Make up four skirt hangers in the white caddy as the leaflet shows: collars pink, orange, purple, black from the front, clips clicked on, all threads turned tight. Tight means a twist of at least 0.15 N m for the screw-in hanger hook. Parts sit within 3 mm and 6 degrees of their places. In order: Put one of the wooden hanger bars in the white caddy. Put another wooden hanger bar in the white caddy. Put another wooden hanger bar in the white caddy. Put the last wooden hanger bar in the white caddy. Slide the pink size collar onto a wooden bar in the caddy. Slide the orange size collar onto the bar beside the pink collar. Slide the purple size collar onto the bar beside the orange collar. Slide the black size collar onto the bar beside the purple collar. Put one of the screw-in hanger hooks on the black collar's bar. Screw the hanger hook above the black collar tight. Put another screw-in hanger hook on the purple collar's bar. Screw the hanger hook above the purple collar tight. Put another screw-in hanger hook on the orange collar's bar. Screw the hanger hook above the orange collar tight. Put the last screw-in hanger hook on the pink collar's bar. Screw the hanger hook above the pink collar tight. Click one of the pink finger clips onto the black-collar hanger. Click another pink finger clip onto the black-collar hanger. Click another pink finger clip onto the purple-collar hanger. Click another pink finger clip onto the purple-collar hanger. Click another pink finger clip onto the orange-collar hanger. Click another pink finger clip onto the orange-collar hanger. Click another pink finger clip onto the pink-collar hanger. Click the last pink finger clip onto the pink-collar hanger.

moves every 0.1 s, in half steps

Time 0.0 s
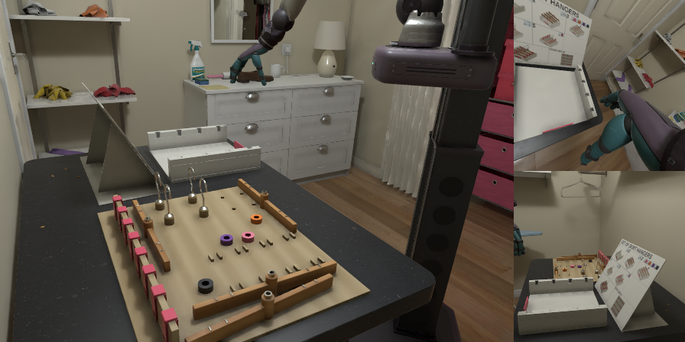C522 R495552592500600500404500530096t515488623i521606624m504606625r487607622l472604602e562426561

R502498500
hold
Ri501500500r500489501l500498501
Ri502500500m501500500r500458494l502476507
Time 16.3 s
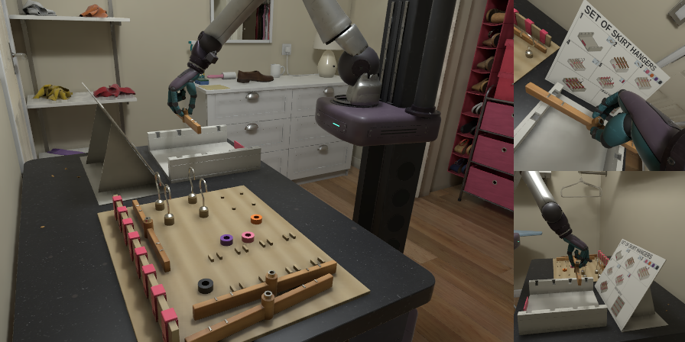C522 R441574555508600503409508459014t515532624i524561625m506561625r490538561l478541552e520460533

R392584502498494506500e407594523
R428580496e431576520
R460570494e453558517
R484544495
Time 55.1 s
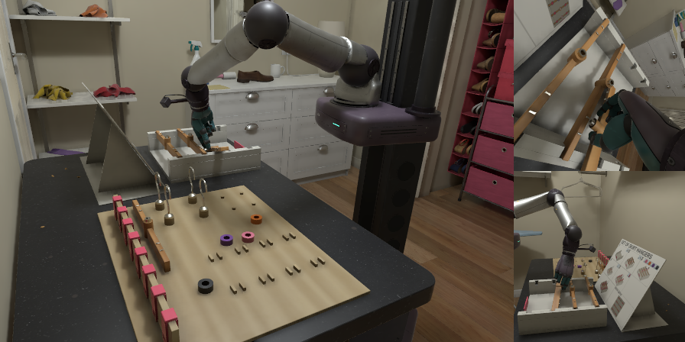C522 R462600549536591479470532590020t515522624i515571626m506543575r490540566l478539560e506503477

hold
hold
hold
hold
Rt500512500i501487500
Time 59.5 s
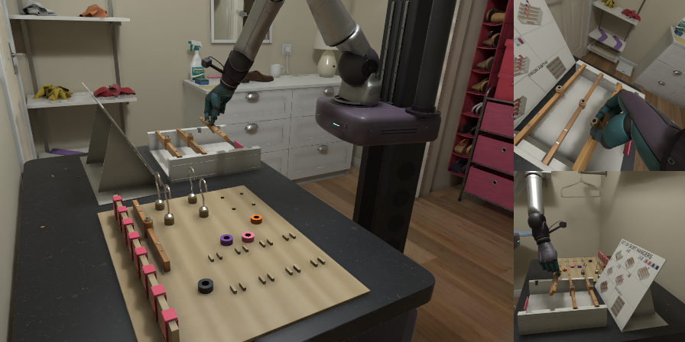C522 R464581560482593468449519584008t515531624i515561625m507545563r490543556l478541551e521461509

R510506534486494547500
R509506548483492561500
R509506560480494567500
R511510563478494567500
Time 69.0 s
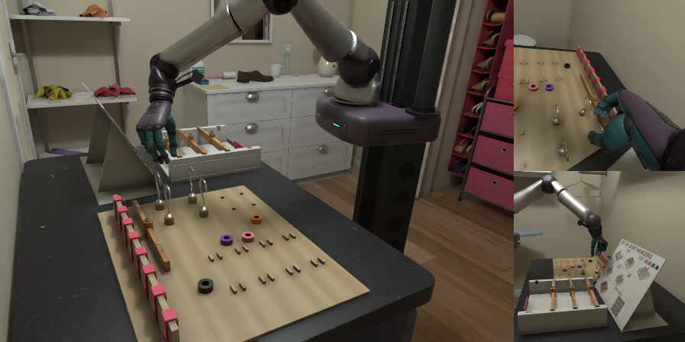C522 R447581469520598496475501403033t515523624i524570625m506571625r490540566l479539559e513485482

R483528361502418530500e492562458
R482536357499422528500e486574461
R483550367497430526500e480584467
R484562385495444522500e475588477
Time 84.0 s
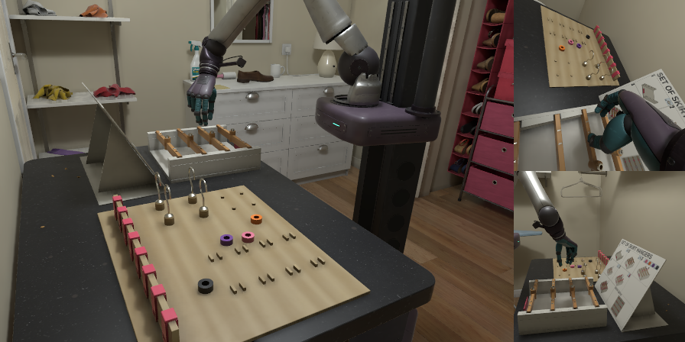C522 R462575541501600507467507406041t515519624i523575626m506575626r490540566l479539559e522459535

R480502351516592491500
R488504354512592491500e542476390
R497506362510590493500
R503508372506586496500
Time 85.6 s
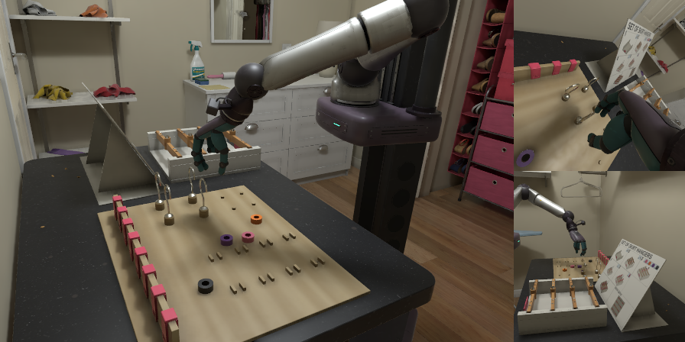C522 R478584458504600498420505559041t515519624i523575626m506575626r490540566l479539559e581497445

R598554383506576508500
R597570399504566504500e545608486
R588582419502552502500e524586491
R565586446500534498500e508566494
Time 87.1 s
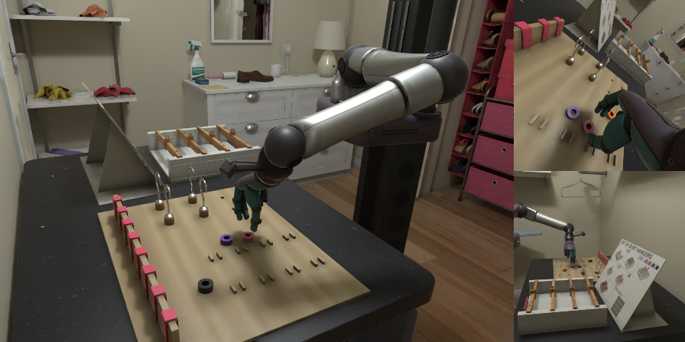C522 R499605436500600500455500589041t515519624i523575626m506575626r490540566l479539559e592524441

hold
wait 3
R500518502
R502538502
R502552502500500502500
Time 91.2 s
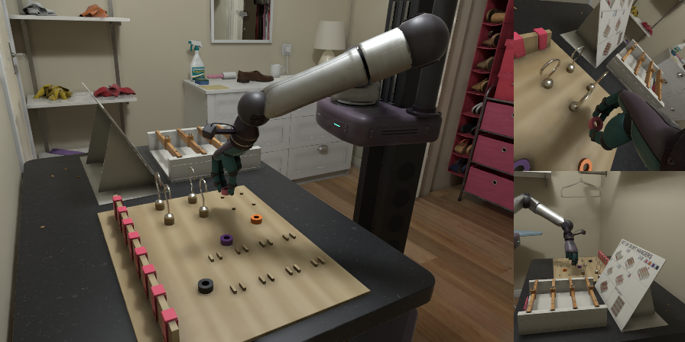C522 R483598469508599489439514578021t515527624i524562625m506563625r490542556l478542551e579507441

R455462665469462474500e311320592
R459462664468460472500e303334629
R465462664475458475500e322364648
R471460662483456483500e356396650
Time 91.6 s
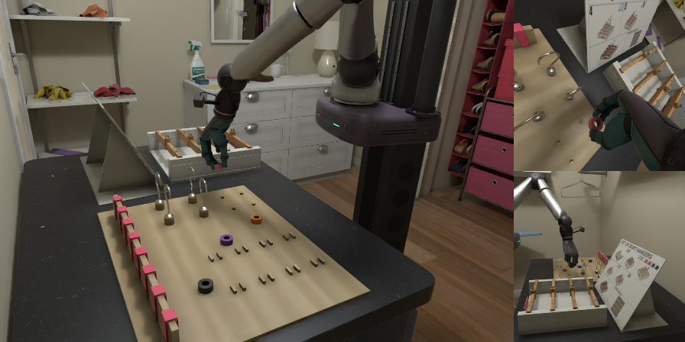C522 R477592496528593477428537559021t515527624i524563625m506563625r490542556l478542551e547478460

R479460661494454494500e395418642
R487462661502454508500e429424638
R494466653509458520500e459426638
R499472634511464525500e480426645
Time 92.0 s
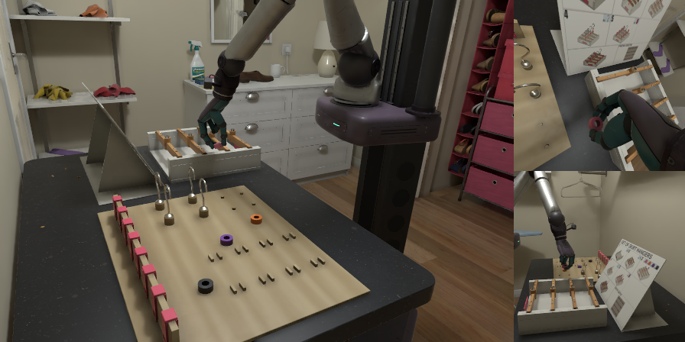C522 R474586522529594485414533538021t515527624i524563625m506563625r490542556l478542551e532464484

R502476616511470527500
R505480594511476525500
R506484580509482522500
R507486564507486518500
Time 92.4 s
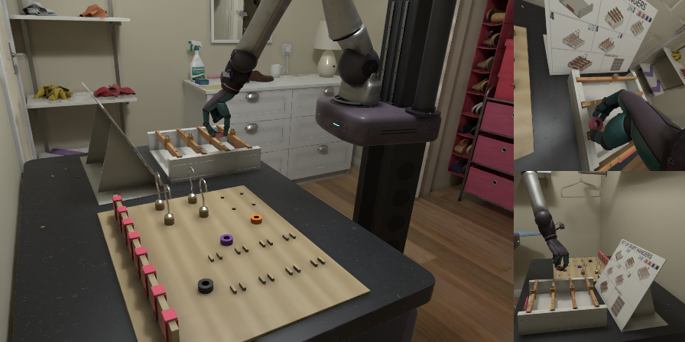C522 R474583538517598493406518528021t515527624i524563625m506563625r490542556l478542551e532454510

R507488554505488514500
R509490548505488512500
R506492542505490512500
R507492550505488512500e490506501
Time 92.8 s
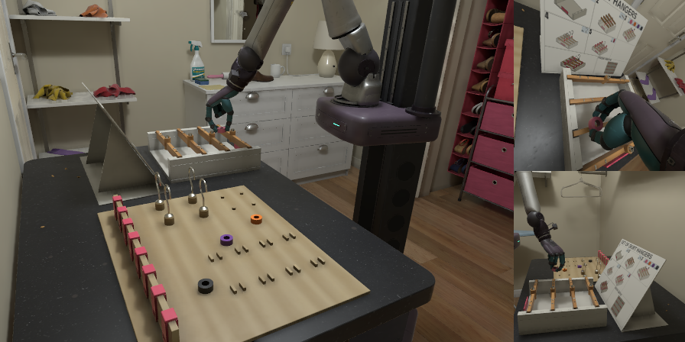C522 R474582546510599496403511522021t515527624i524562625m506563625r490542556l478542551e533452519

R510490566503486514500
R515490595503482516500
R525492627503478516500
R532500643503478514500t503517495r500501499
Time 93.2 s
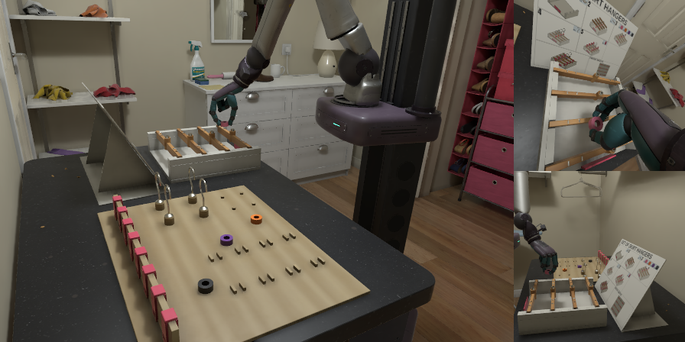C522 R476581563502600499401502511021t515527624i524563625m506563625r490542556l478542551e529453523

R538510642500480508500
R534524614498486504500
R526538575
R516538539
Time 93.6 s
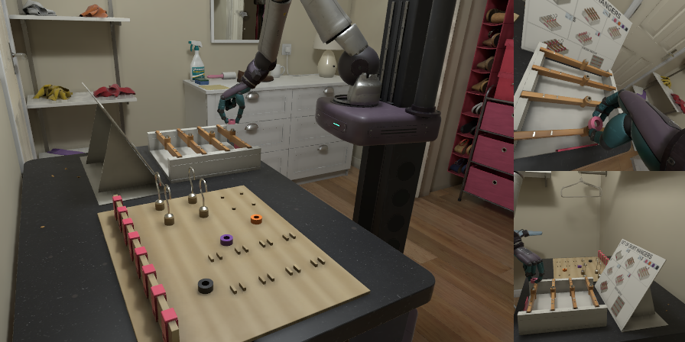C522 R481585581499600498400499503021t517527624i524563625m506563625r490543556l478542551e521460536

hold
hold
hold
Rt500517495i498491497m500493497
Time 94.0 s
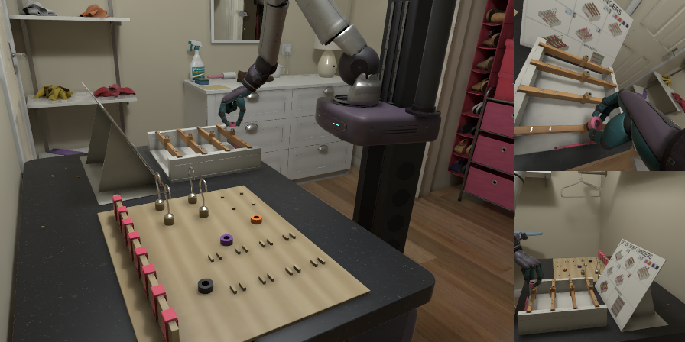C522 R481587582499600498400499503021t517527624i524563625m506563625r490543556l478542551e518462538

R504500500502500500500
hold
hold
R502498500
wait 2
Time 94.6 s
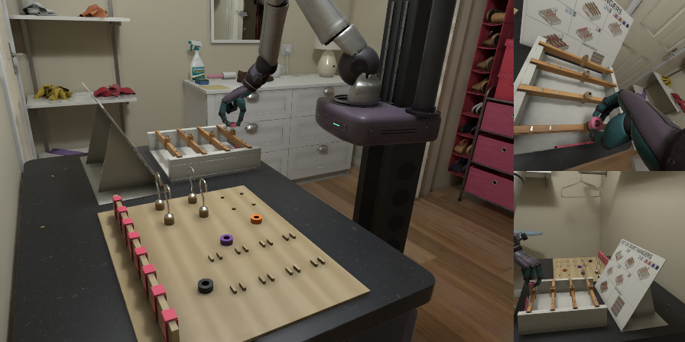C522 R482587582499600499400499503021t515527624i524563625m506563625r490543556l478542551e518462538

R502498498
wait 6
R502504500
R502508500
R502512500
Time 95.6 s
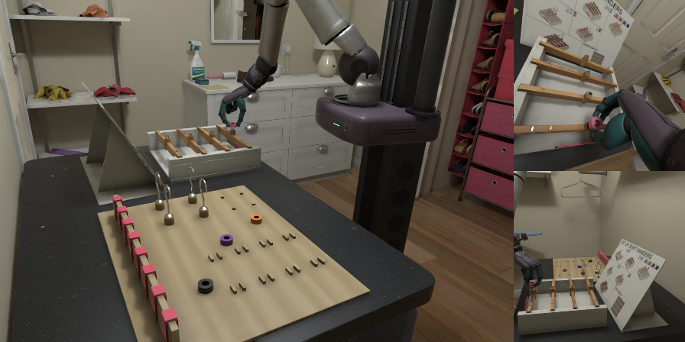C522 R482588581500600499400500503021t515527624i524563625m506563625r490543556l478542551e518463538

R500512500
R500510500
R502508500
R502506500
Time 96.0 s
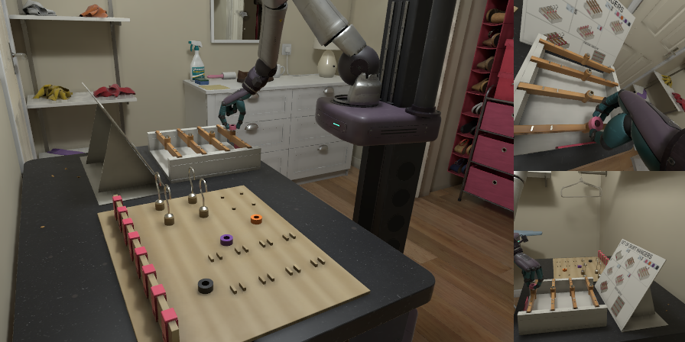C522 R481590581500600499400500503021t515527624i524563625m506563625r490543556l478542551e516464539

R502506500
R502508500
R502508500
hold
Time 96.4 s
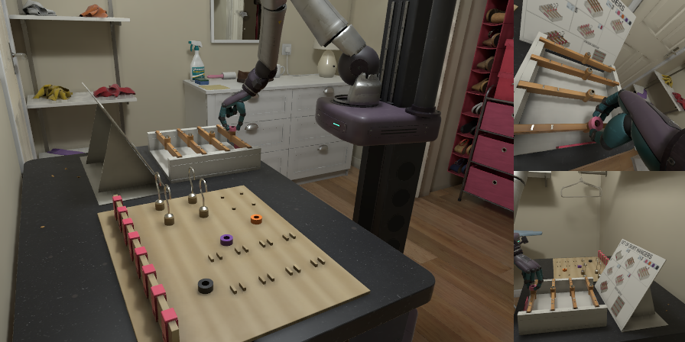C522 R481591582499600499400500504021t515527624i524563625m506563625r490543556l478542551e515465539

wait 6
R502500500
hold
hold
Rt501509498i499496499m500496499
Rt500501500i500500501m500499500
Rt500498500i500502500m500502500
Rt500496500i500504500m500504500
Rt500491499i500511499m500511499r500499502l500499502
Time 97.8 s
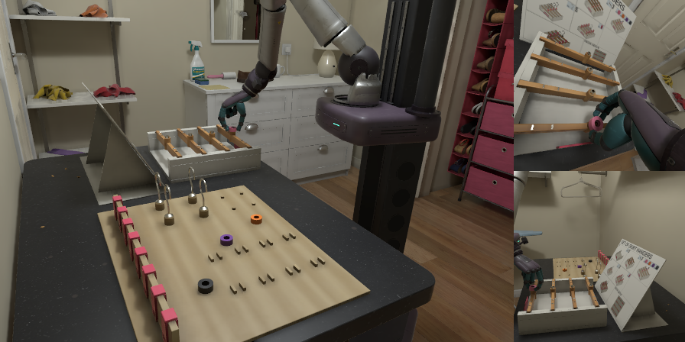C522 R482592582499600499400500503028t515524624i524566626m506566625r490543556l478542551e515465539

R502500500t500492500i500511500m500511500r500497503l500499504
Rt500496500i500507500m500507500r500498506l500499503
Rr500499504l501499505
R502488498t500501500
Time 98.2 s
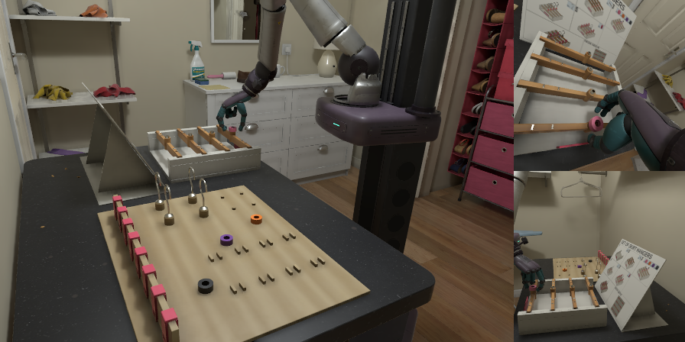C522 R482592581499600499400500503042t515518624i524575625m506575625r490540562l478540556e515466539

R504466494r500500502l501499504
R508452470500496502500r500500502l500500502
R514450433500488502500r500500502
R520466393500476500500r500500502l500500501
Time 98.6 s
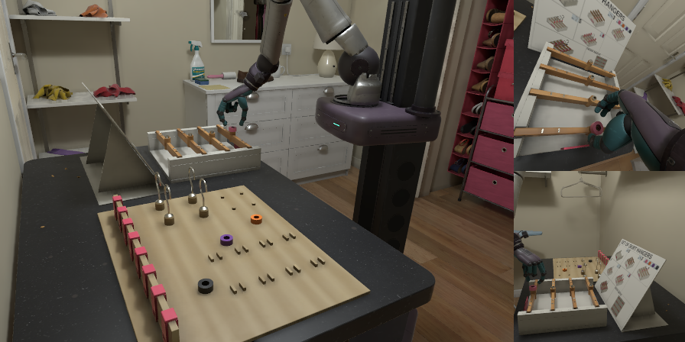C522 R483585575499600499400499500042t515518624i524575625m506575625r490540564l478540559e521460536

R525482360500460500500r500500502
R530498342500448500500r500500502
R531508334500436500500
R531514334500428500500
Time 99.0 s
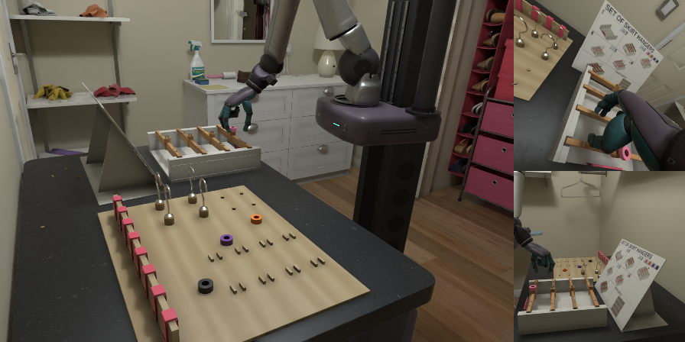C522 R487584549499600499405499470042t515518624i524575625m506575625r490540566l478539560e528454527

R529518334500422500500
R529520334498418500500
R529522334498416500500
R531524334500416500500
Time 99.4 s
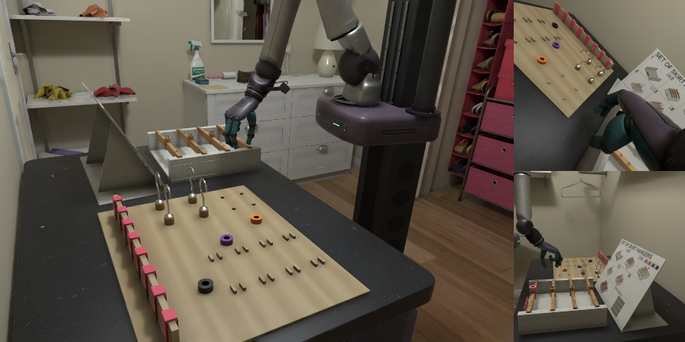C522 R492588521500600499429499429042t515518624i524575625m506575625r490540566l478539560e528454520

R531526336500416500500
R531528336500416500500
R529530336500418500500
R529530336498424500500
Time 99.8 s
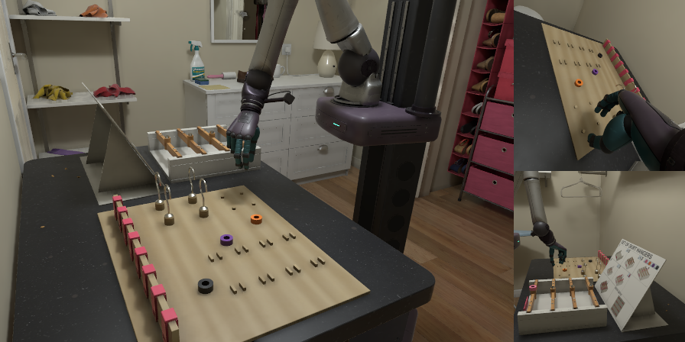C522 R497593493500600500471500404042t515518624i524575625m506575625r490540566l478539560e526457511

R529532336498430500500e484534423
R530532342498440500500e488536421
R528536352500450500500e488540421
R523540377498464500500e484540435
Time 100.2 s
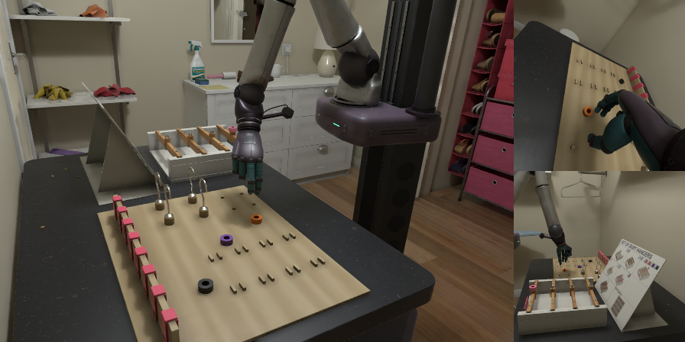C522 R502599466500600500505500400042t515518624i524575625m506575625r490540566l478539560e524463498

R517542411
R511536449498492500500
R505522478
hold
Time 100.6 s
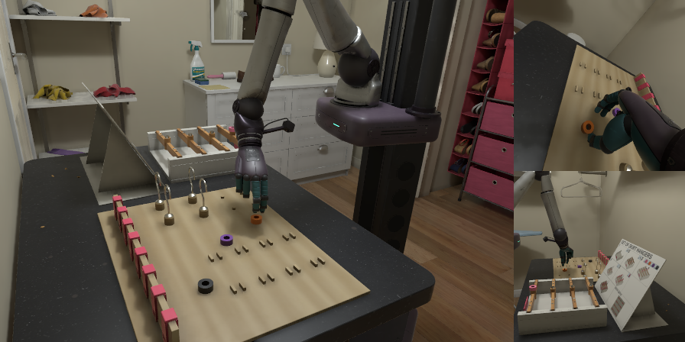C522 R504605457500600500512500401042t515518624i524575625m506575625r490540566l478539560e521469491

hold
R502498502
R502498502
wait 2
R500498504
R498498504
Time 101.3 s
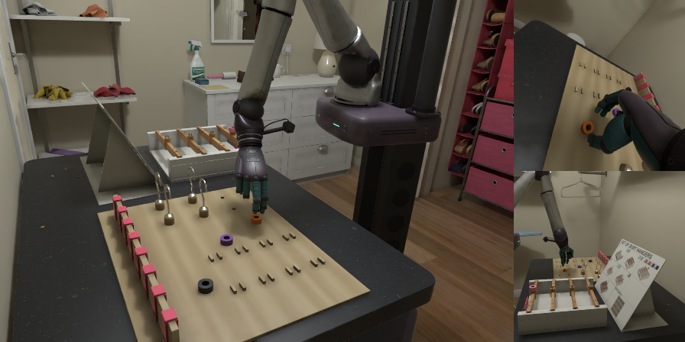C522 R504605457500600500511500401042t515518624i524575625m506575625r490540566l478539560e521469491

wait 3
R502498502
hold
hold
R502518504
R502538504
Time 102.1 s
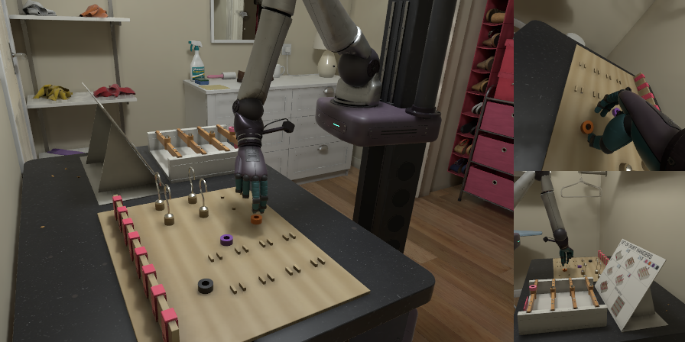C522 R504605457500600499511499401042t515518624i524575625m506575625r490540566l478539560e520469491

R502554504
R500552504
R500536504500500502500
hold
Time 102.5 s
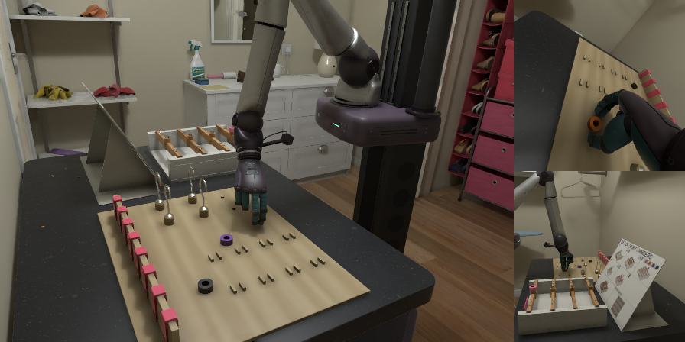C522 R504614457500600500511500401042t515518624i524575625m506575625r490540566l478539560e515476489

hold
hold
hold
Rt500505500i500495500m500495500
hold
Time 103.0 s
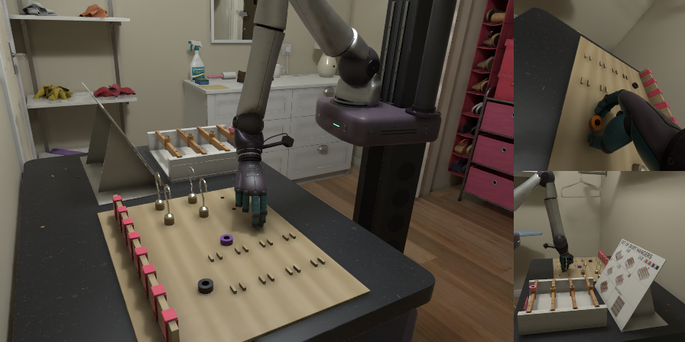C522 R504614458500600500511500401040t515519624i524574625m506574625r490540566l478539560e514477489

Ri500495500m500495500
Rt500504500i500495500m500495500
Ri500495500m500495500
Rt500504500i500495500m500495500
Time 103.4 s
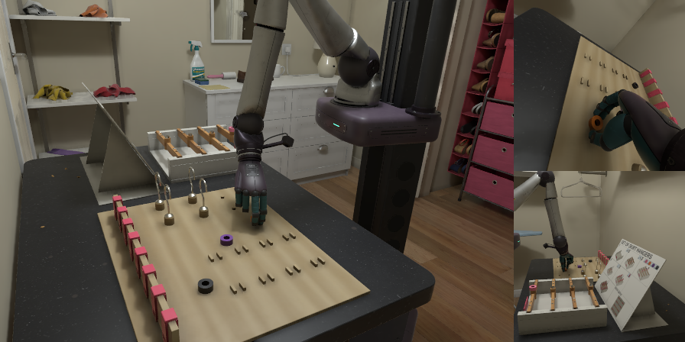C522 R504614458500600500511500401027t515525624i524567625m506567625r490540566l478539560e514477489

Rt500504500i500495500m500495500
Rt500504500i500495500m500495500
Rt500502499i500498499m500499499
R502500502t500509497i499496498m500497498r500500498l501500498
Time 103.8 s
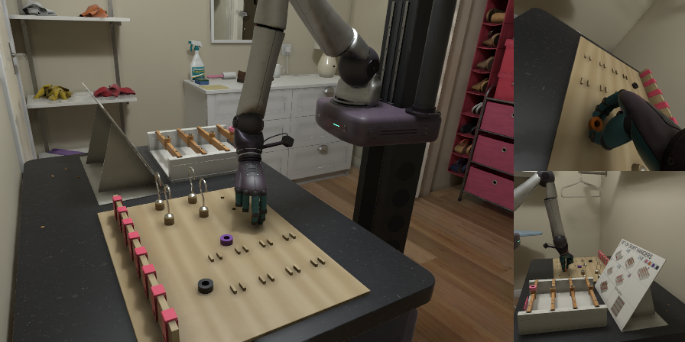C522 R504614457499600500511500401023t515525625i524563626m506564626r490540566l478539560e514477489

Rt501516495i499494497m500495497r500500497
Rt501518495i499492498m500493497l501500497
Rt501516496r500500497
Rr500500497l501500498
